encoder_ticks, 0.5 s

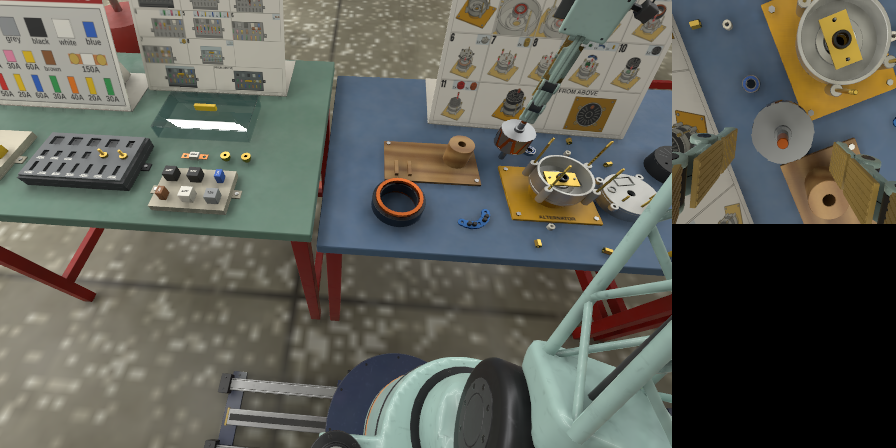R joints 18 27 106 0 48 -78, 705 -221 990, 0 0 -100, -87 50 1, 100. Torso joints 28. Base. Camera 49 215 1443, 53 3 -85, 7 -100 0
2255,2356,3250,2049,2589,1158,100,28,0,0,2048

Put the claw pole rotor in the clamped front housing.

2257,2371,3263,2053,2558,1147,100,28,0,0,2048
